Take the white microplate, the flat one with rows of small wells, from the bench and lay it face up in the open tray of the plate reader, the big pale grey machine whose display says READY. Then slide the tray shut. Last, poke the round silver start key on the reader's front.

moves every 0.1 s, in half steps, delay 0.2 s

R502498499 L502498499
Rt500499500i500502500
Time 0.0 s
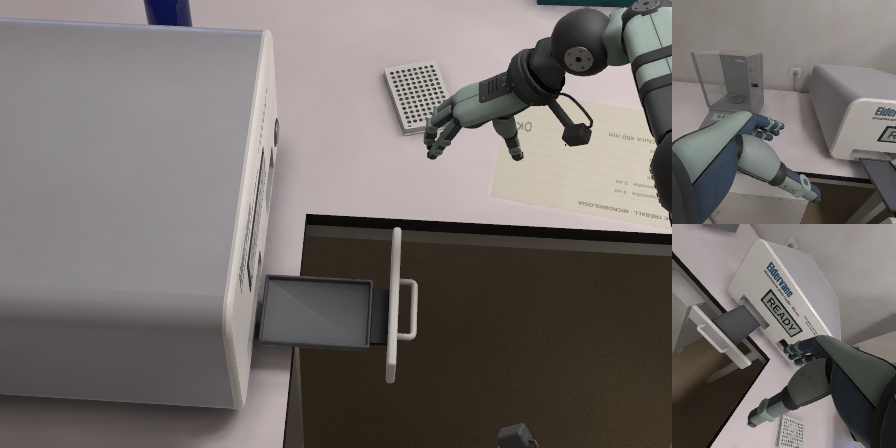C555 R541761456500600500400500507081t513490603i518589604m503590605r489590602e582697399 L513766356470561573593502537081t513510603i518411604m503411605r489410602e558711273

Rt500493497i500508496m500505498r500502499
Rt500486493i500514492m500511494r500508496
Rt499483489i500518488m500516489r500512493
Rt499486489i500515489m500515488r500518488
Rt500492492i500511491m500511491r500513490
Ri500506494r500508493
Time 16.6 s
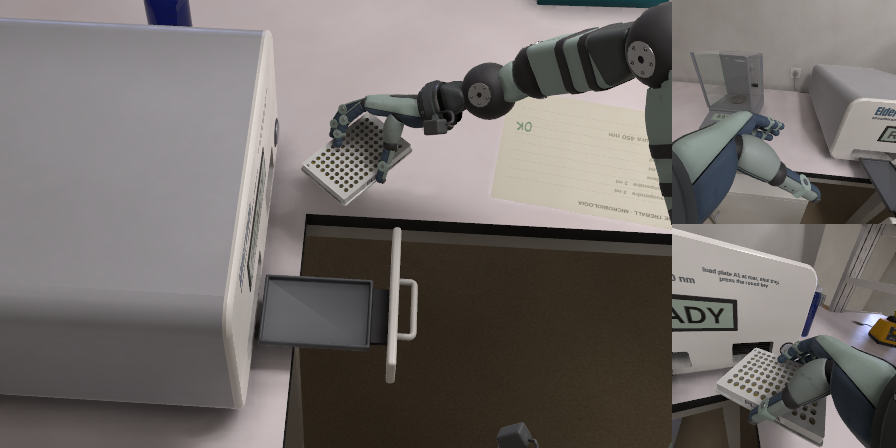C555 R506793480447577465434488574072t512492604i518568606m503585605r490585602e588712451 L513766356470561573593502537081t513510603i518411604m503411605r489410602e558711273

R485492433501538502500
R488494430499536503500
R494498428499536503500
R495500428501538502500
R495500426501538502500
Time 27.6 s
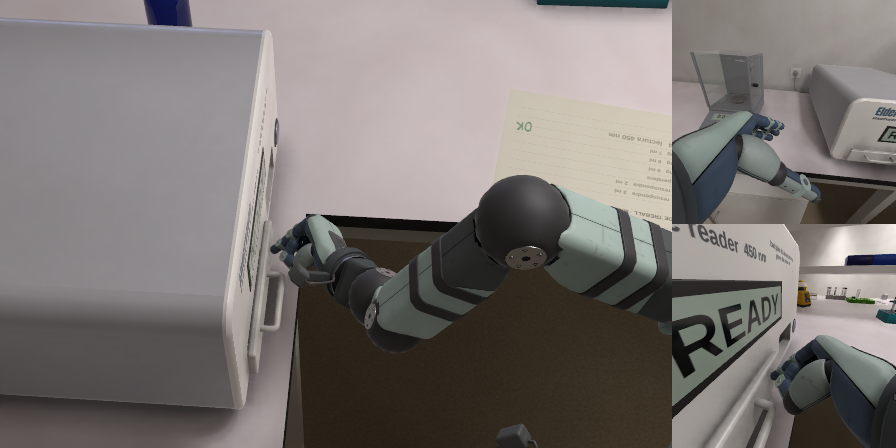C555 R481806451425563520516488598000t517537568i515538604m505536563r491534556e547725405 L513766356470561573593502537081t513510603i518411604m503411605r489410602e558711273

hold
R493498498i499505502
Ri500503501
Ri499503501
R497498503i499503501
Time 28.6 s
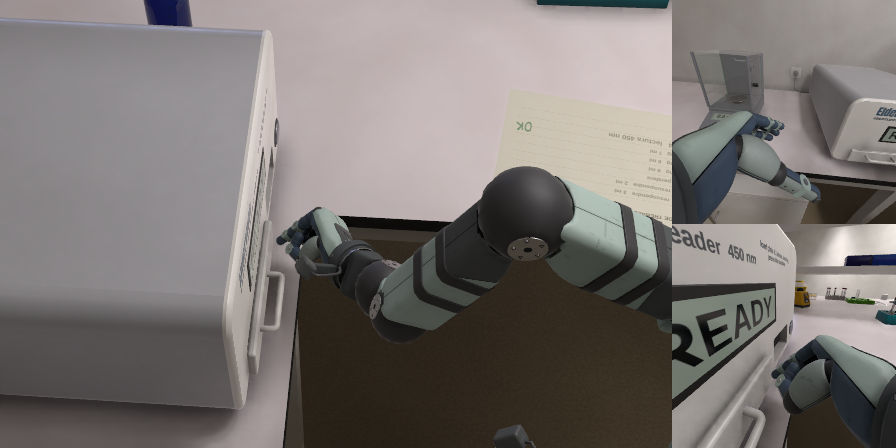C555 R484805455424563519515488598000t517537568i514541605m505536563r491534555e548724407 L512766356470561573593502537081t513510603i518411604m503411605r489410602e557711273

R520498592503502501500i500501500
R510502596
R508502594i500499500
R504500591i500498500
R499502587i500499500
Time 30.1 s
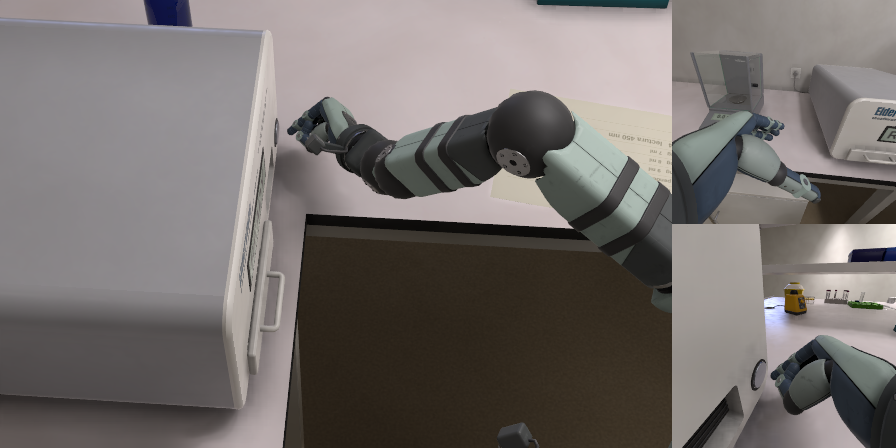C555 R486806502424562522517486598000t517537568i515539604m505536563r491534555e553730437 L513766356470561573593502537081t513510603i518411604m503411605r489410602e558711273

R494498500
R492498501
R492498501
R494498500
R493496498
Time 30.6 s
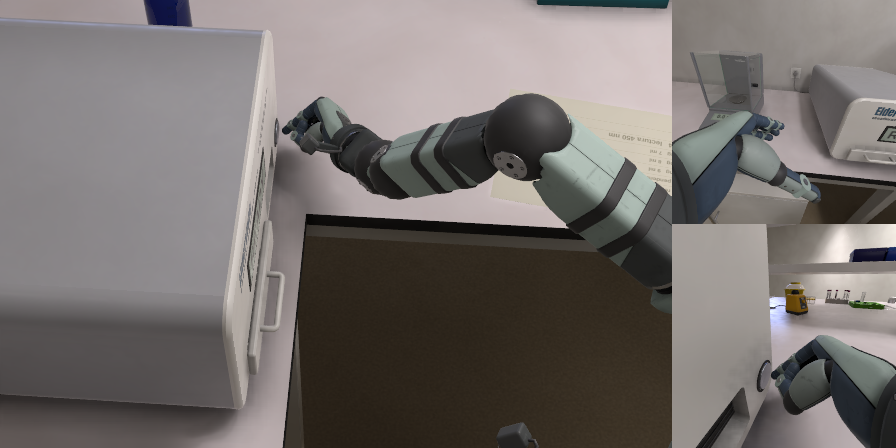C555 R484806502424562522517486598000t517537568i514540605m505536563r491534555e552731436 L513766356470561573593502537081t513510603i518411604m503411605r489410602e558711273

R491498499
R489498499
R489498497
R501498497
hold
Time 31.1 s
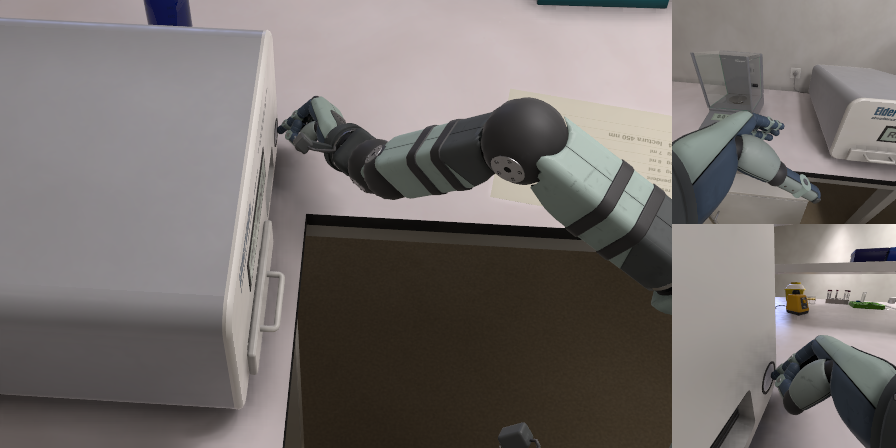C555 R482807502425562522517486598000t517537568i515539604m505536563r491534555e551732436 L513766356470561573593502537081t513510603i518411604m503411605r489410602e558711273

hold
hold
hold
hold
R510496497i500502501
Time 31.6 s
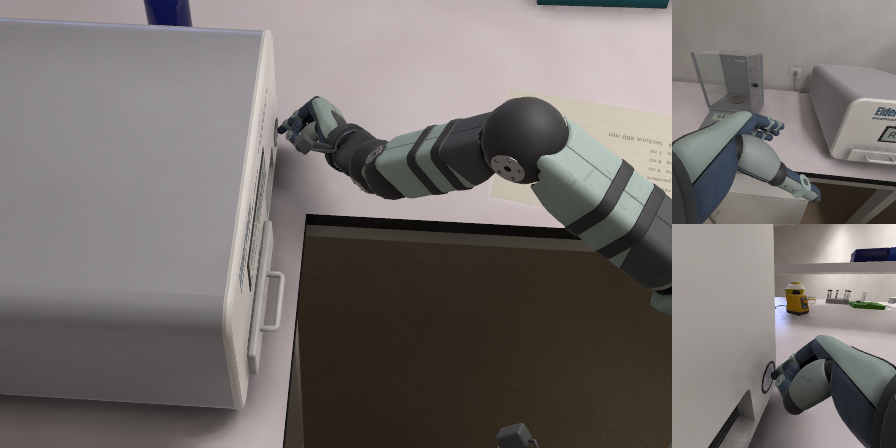C555 R482807502424562522517486598000t517537568i515540604m505536563r491534555e551732436 L513766356469561573593502537081t513510603i518411604m503411605r489410602e558711273

R522496495
R542490493
R561482493i500499500
R573472493
R577468492
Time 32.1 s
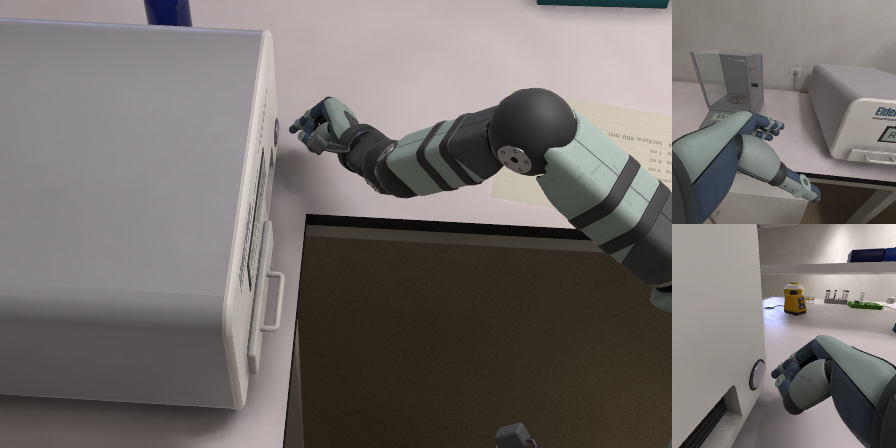C555 R488806502424562522516486598000t517537568i515541605m505536563r491534555e554729437 L513766356470561573593502537081t513510603i518411604m503411605r489410602e558711273

R567468493
R551474494
R528486495
hold
hold
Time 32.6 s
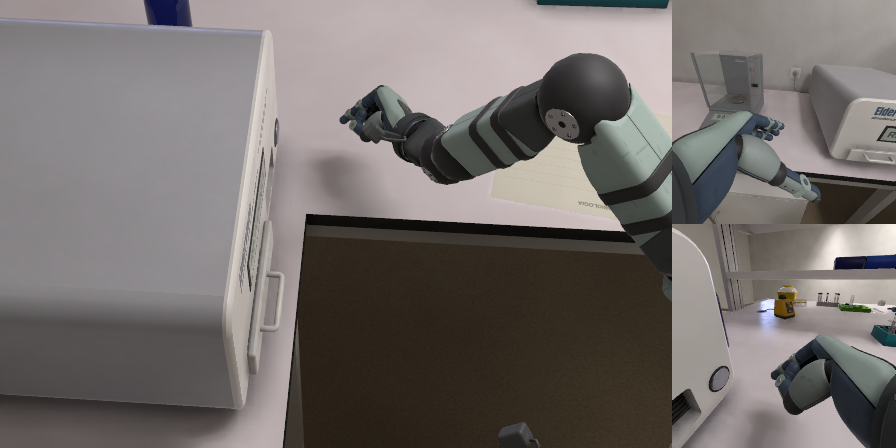C555 R505798500424561522516486598000t517537568i515539604m505536563r491534555e564717438 L513766356470561573593502537081t513510603i518411604m503411605r489410602e558711273

hold
R502496499
hold
hold
hold
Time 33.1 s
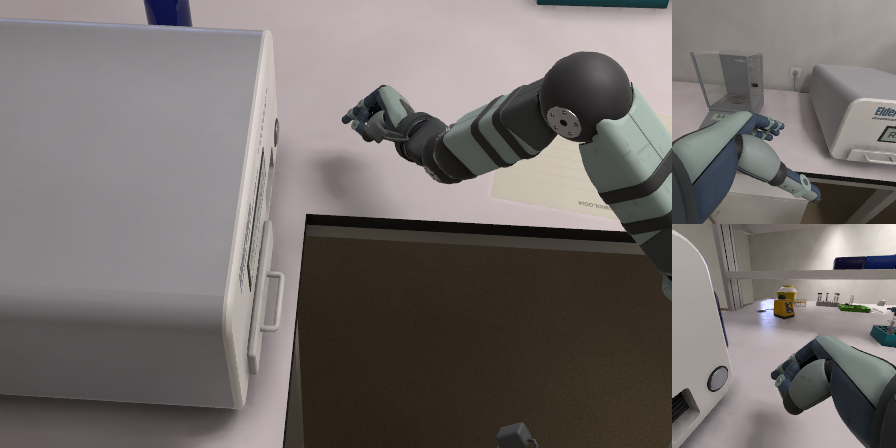C555 R505798501424562522516486598000t517537568i515539604m505536563r491534555e565717438 L513766356470561573593502537081t513510603i518411604m503411605r489410602e558711273

hold
hold
hold
hold
hold
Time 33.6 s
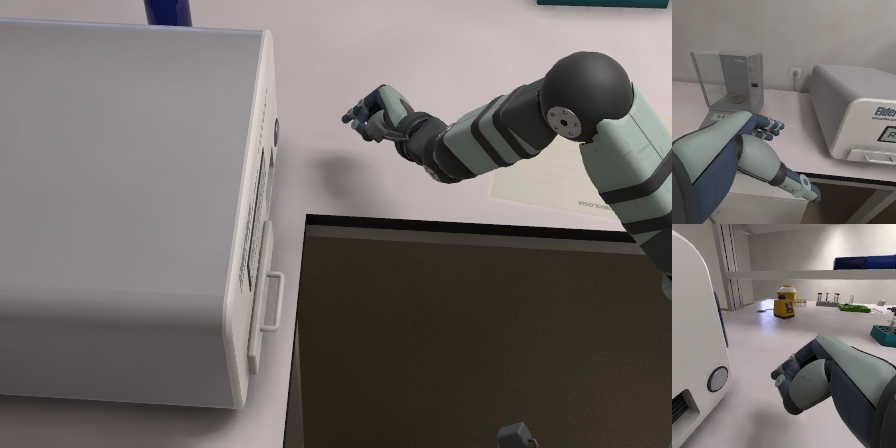C555 R505798501424562522516486598000t517537568i515539604m505536563r491534555e565717438 L513766356470561573593502537081t513510603i518411604m503411605r489410602e558711273

hold
hold
hold
hold
hold
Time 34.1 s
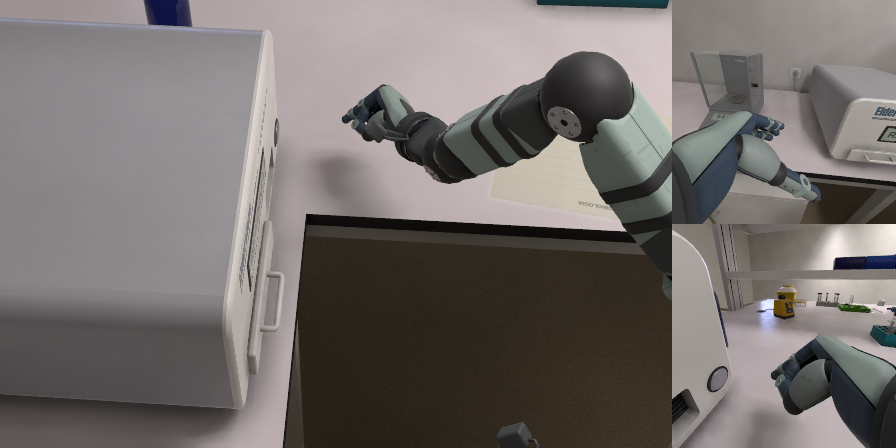C555 R505798501424562522516486598000t517537568i515539604m505536563r491534555e565717438 L513766356470561573593502537081t513510603i518411604m503411605r489410602e558711273

hold
hold
hold
hold
hold
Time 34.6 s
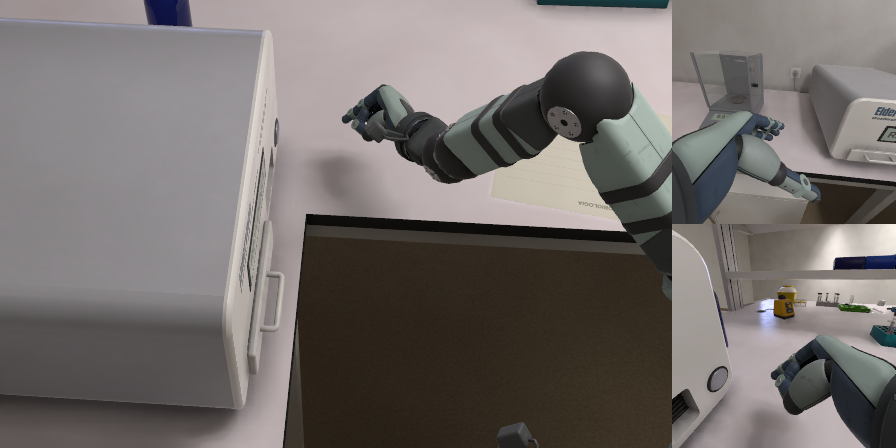C555 R505798501424562522516486598000t517537568i515539604m505536563r491534555e565717438 L513766356470561573593502537081t513510603i518411604m503411605r489410602e558711273

done
